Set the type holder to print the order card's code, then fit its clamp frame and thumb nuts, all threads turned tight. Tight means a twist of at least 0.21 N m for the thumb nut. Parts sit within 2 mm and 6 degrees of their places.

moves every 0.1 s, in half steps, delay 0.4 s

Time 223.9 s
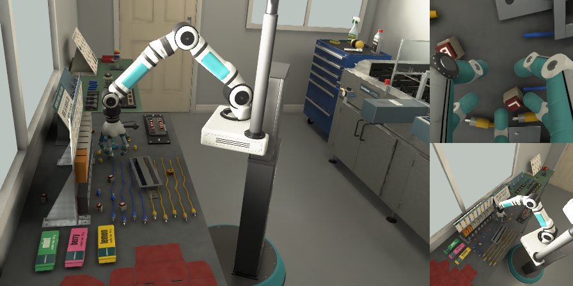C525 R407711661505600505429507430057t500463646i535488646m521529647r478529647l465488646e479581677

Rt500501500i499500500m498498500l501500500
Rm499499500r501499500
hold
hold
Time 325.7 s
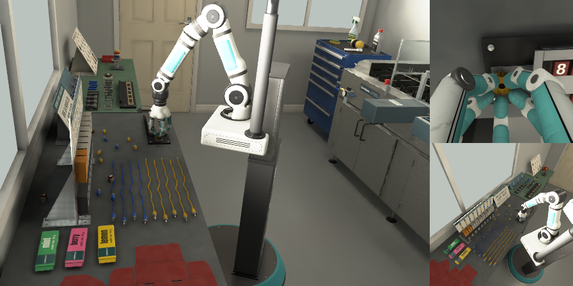C525 R451707709500600500562500579018t500483646i517494647m510514647r490513647l484494647e507561698

R502498502500396500500
R502500502500396500500
R502500502500396500500
R500500502500396500500
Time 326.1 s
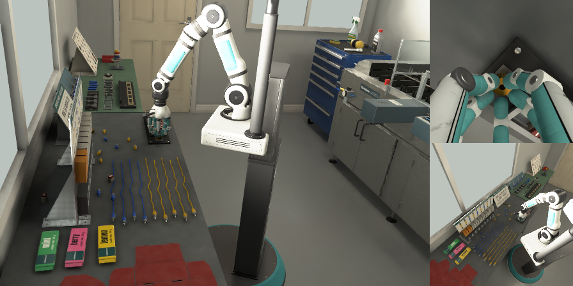C525 R450707709500600500489500599018t500483646i516495647m510514646r490513646l484494647e507561698

R502498502500396500500
R502498502500396500500
R502498502500396500500
R502498502500396500500
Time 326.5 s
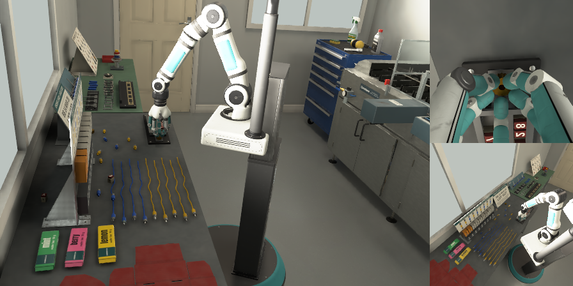C525 R450707709500600500422500563018t500483646i516495647m510514646r490513646l484494647e507561698

R502498502500396500500
R502500500500396500500
R502500500500396500500
R502498502500396500500
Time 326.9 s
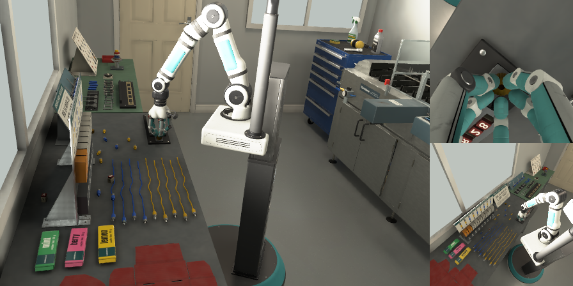C525 R450707709500600500401500490018t500483646i516495647m510514646r490513646l484494647e507561698

R502498502500396500500
R502498502500396500500
R502500502500396500500
R502498502500396500500
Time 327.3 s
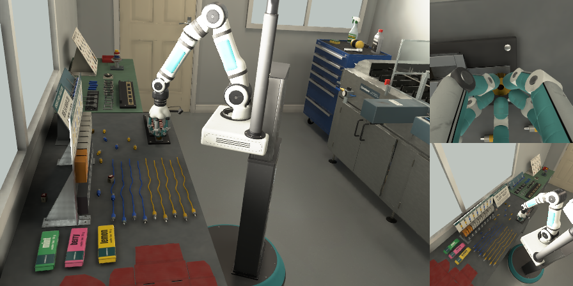C525 R450707709500600500429500429018t500483646i516495647m510514647r490513646l484494647e507561698

R502498502500396500500
R502498500500396500500
R502500500500396500500
R502500502500396500500
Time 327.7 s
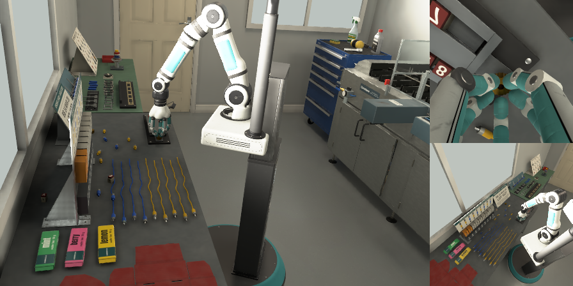C525 R450707709500600500509500400018t500483646i516495647m510514647r490513646l484494647e507561698

R502498502500418500500
R502498502500460500500
hold
hold
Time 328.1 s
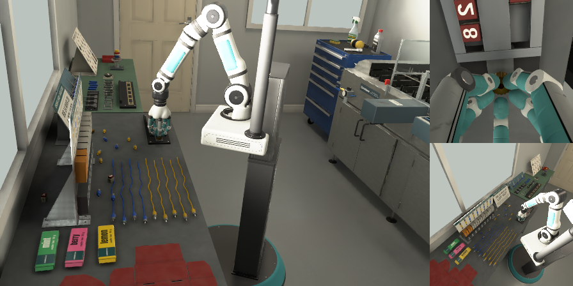C525 R450707709500600500576500435018t500483646i516495647m510514647r490513646l484494647e507561698

hold
hold
R502498502
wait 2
R502508502
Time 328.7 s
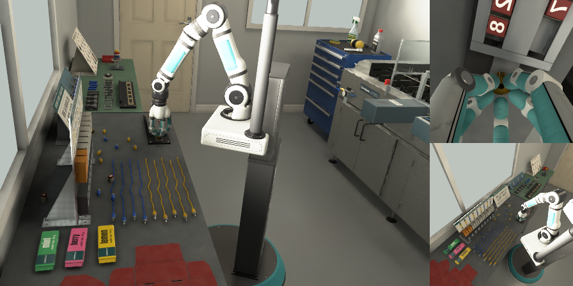C525 R450707709500600500591500458018t500483646i516495647m510514646r490513646l484494647e507561698

R502516502498506500500
R502512502498542500500
R502510502500582500500
R502510502500602500500
R504508501500606500500t500500501i501499500
R504508501500606498500
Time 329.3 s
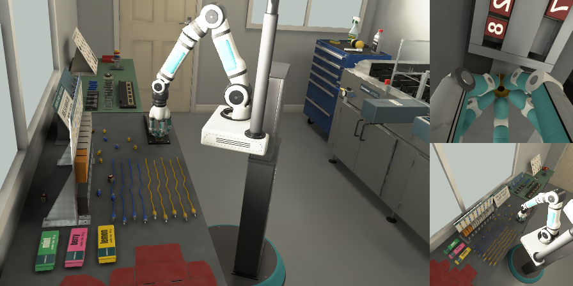C525 R450708710500600500590500457018t500483646i516495646m510514647r490514646l484495646e506561699

R502508502500606498500r500499501l500498501
R504508501500606500500i501500501m499500500
R504508501500606500500l500497501
R504508501500604500500t500499500
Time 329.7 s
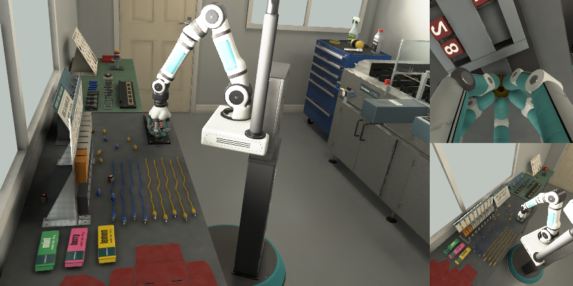C525 R450709710499600500543500410018t500483646i515495646m510514647r490514646l483496646e506561699

R504510501498604498500
R504510501498606498500
R505510503500606498500i501500501r499500500
R504510501500606498500
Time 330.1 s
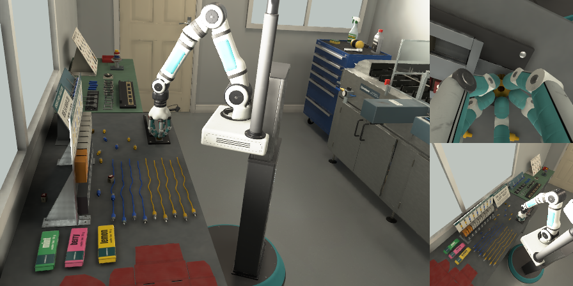C525 R450709709499600500458500409018t500483647i516495646m510514647r491514647l484496646e506561698

R504510501500606500500l500497500
R506510501500606500500m499501500l500497500
R506510501500606500500l500497501
R504508501500606498500r499500500
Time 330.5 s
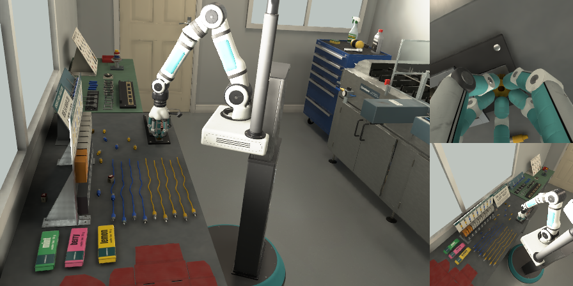C525 R450709710500600500407500464018t500483647i516495646m510514647r491514647l484495646e506561699

R504508501498606498500
R504510501498606500500
R504508501500606500500r499500501
R504508501500604500500i502500502
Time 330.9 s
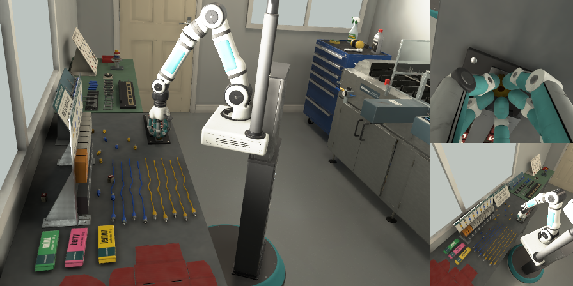C525 R450709710499600501409499541018t500483647i516495646m510514647r490514646l484494646e506561699

R504510501500604500500
R504510501500606500500
R504510499500606498500
R504510499500606498500
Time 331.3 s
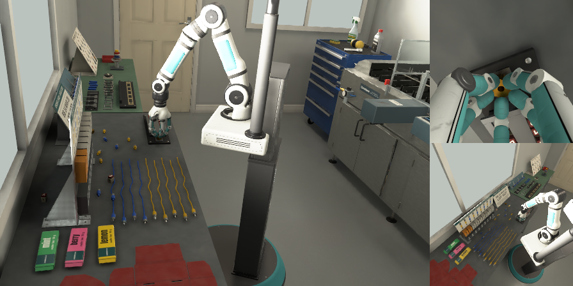C525 R450709710500600500464500593018t500483647i516495646m510514647r490514646l484494647e506561699

R504510501500606500500l500499500
R504510501500606500500i503500501m500499500
R504510499500606500500m501499500
R504510499500606500500t500500501
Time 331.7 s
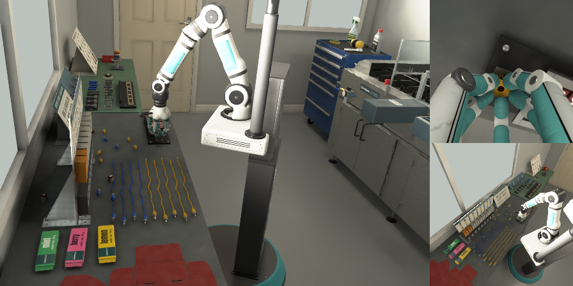C525 R450709710500600500539500592018t500483647i516495647m509514647r490514647l484494647e506561699

R502506502500596500500
R502498502500558498500r498500500
R502492502500510498500
R502492502500456500500i499500500r499500500
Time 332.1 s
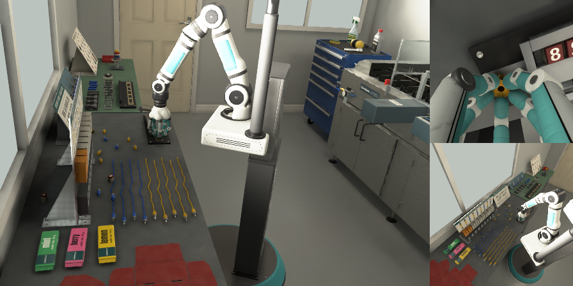C525 R450709710500600501593500538018t500483647i516495646m510514647r490514647l484494646e506561699

R502494502498416500500t500500499r501500500l500501500
R502498502498400500500i498500499
R502498502500396500500
R502498502500396500500l500501500
